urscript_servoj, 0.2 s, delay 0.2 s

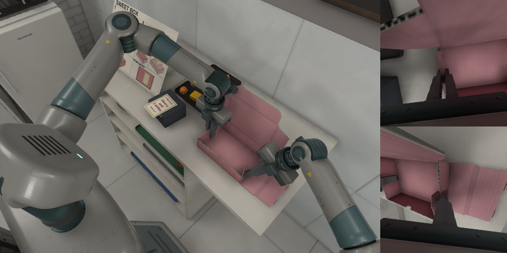R joints 82 46 -78 109 -73 80 -116, 539 -136 28, -16 42 -89, -8 -91 -41, 0. L joints 109 24 -110 106 -76 74 -104, 565 77 30, 0 0 -100, 0 -100 0, 9. Torso joints 560. Camera 128 -266 819, 41 43 -80, 72 -69 0
servoj([1.4333, 0.7963, -1.3613, 1.8947, -1.2824, 1.3959, -2.0176]) # right
rq_move(255) # right
servoj([1.9046, 0.4238, -1.9265, 1.8500, -1.3307, 1.2884, -1.8076]) # left
rq_move(238) # left
set_torso([0.560])

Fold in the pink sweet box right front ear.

servoj([1.4280, 0.7347, -1.3847, 1.9570, -1.3330, 1.3422, -1.9014]) # right
rq_move(254) # right
servoj([1.8988, 0.4226, -1.9300, 1.8511, -1.3367, 1.2835, -1.8095]) # left
rq_move(255) # left
set_torso([0.564])
